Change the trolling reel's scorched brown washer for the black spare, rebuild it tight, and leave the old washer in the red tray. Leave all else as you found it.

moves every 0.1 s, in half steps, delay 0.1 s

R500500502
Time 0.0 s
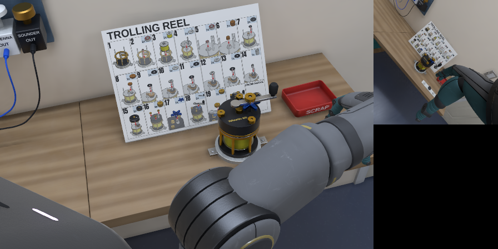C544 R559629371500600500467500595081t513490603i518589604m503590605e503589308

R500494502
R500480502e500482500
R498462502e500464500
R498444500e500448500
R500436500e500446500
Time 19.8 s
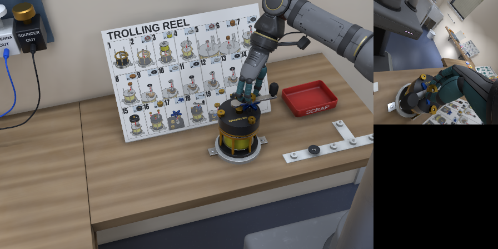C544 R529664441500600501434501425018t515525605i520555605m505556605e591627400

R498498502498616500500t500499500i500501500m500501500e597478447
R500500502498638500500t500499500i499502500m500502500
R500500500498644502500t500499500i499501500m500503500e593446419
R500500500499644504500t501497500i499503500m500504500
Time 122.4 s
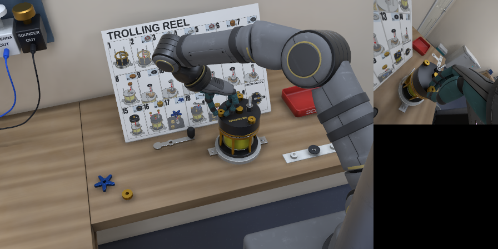C544 R511672437500600500598500520011t512527604i520551605m506551605e548597387

R502498502502366500500t501512496i499494498m499496498
R502498502500366500500t502513496i499493498m499495498e568430443
R502498502500366500500t502515495
R502498502500366500500
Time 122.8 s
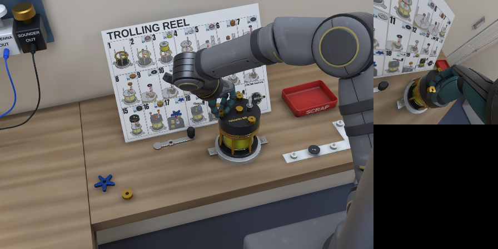C544 R511672437500600500557500582011t512527604i520550605m505550604e559585378

R502498500500366500500
R502500500500368500500e563474460
R502500500498372502500
R502500502498380502500i498492497
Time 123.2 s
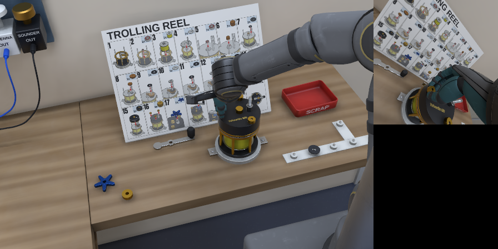C544 R511672436501600500492500600010t512528604i521550605m505551605e566580371

R500500502498388502500e626556560
R499498504500394502500t501512496i498491497m500493498
R501496504501392504500
R501496504501382504500
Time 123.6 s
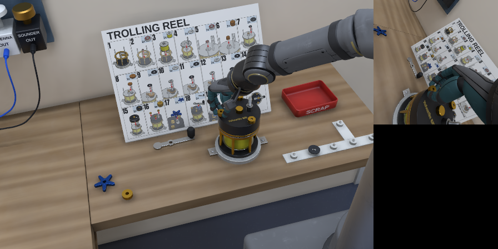C544 R511672436502600500426502567010t512529604i521550605m504551605e591592381

R501496504499374504500
R501498504496368503500e520674582
R500498502496366503500
R500500500496364503500
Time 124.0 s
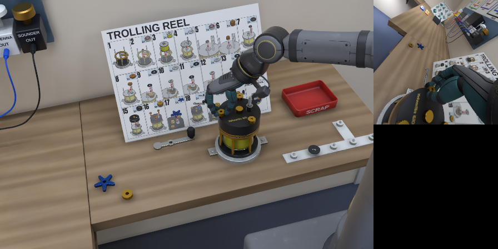C544 R511672437501600501400501501010t513528604i521550605m504550605e599621395

R500500500496364503500t499514495m501495498
R500500500496364501500e372544550
R500498498498380500500
R500498498498420498500
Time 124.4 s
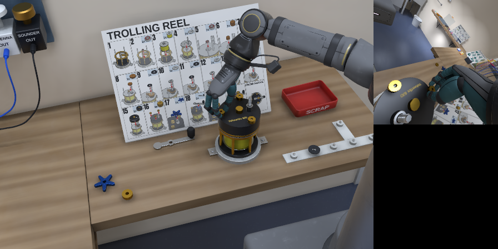C544 R511672437500600501422500437010t513528604i521551605m505550605e587628402

R500498498498476498500t499508497i498495498m500497498
R502498500498546498500t500502500i500499500m500499500
R502498500500598500500t500499500i500501500m500501500e601486475
R502498500500630500500i500502500m500502500
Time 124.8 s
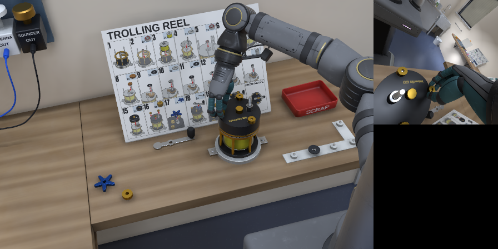C544 R511672437500600501435501424012t512527604i521551606m506551605e584629403

R502498500498640502500t501499500i500502500m500502500e618456448
R502498500498644502500t501498500i500503500m500502500
R502500498498642502500t501496500i500505500m500504500
R500500498498638502500t500496500i499504500e511354424
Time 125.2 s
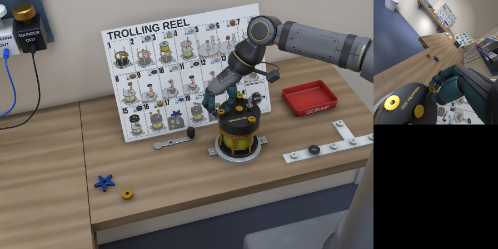C544 R511671437502600501400502494017t513525605i521554606m506554606e600617393

R499502496501634504500t500498500i499502500
R500504498500628502500
R500504498500626502500e336334391
R502498500500628502500
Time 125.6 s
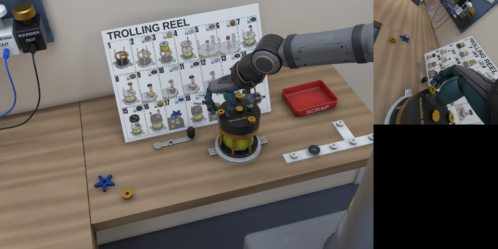C544 R511673436502600499425502566022t513522604i520557606m506557605e585588378

R503490504502632502500
R503490506504636501500e401480474
R501490508506640501500e426512519
R501494504504642499500
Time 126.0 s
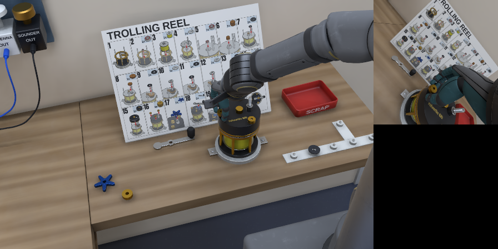C544 R511672436500600498491502600022t513522604i520557606m506557605e566581371

R500496502502644498500
R500500500500644498500
R500502498499644496500t500502500i500497500m500499500
R499502496499644496500t500506500i500493500m500495500e429582563
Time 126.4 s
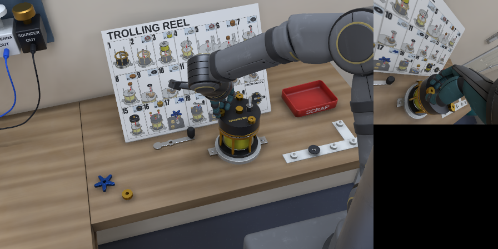C544 R511671437498600500567501574022t513522604i520557606m506557605e554589381

R499502496497642496500
R501502496498610498500t500505500i500494500m500495500
R502502498498564498500t500501500i500498500m500499500
R502500498t501507498i499496499m500497499
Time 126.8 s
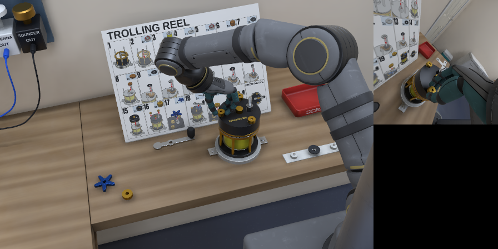C544 R511672437500600500600500508013t512526605i520551606m506553606e546601389

Rt502512496i498494497m499495497
hold
Rt502510497
R502498500500486500500t502512496i499493498
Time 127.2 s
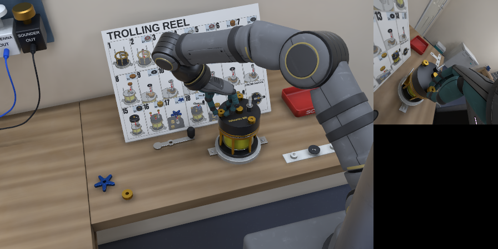C544 R511672437500600500600500503011t512527604i520550605m505551605e545601389

R502498500500448500500t502514495i499492497m500495498
R502498500500406500500e540444470
R504498499500378500500
R504498499500366500500t500513496
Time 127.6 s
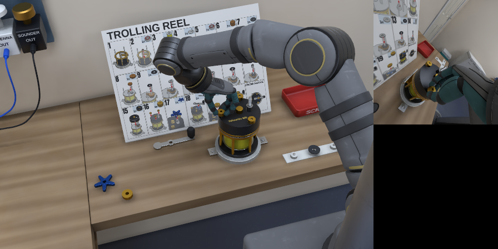C544 R511672437500600500594500535010t513528604i520550605m505551604e550594385

R502498500500364500500
R502498500500364500500e570438439
R502498500500364500500
R502498502500366500500
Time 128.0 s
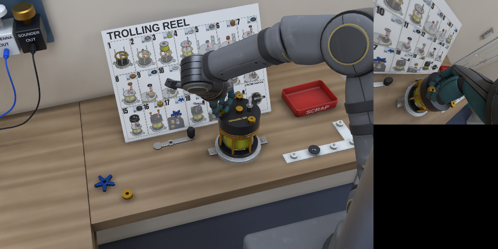C544 R511672437500600500541500591010t513527604i520550605m505551604e561583375

R502498502500368500500
R502500500498372500500e568490484
R502500500498380502500
R502500502500388502500e626552556
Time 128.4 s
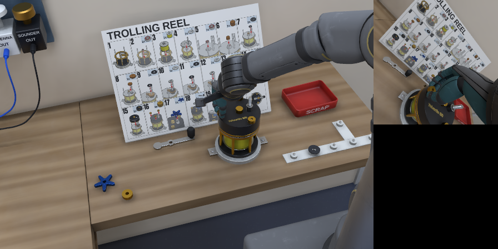C544 R511672436502600499467501594010t513528604i521550605m505552605e572580371

R503498504501394504500
R503496504501392504500
R501496506499384504500
R501496506499376504500
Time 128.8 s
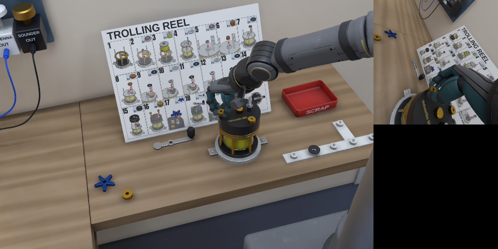C544 R511672436502600500417502556010t512528604i520550605m505552605e596599385

R501498504499368504500
R501498504498366502500
R500498502496364503500e431604567
R500498502496364501500
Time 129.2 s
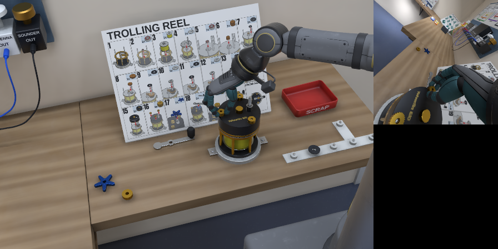C544 R511672437501600501401501484010t513528604i521550605m505551605e597623397

R500500500496362501500
R500498500498376500500
R500498500498414500500t498513495
R500498500498470500500t499508497i499495498m500497498e465510507
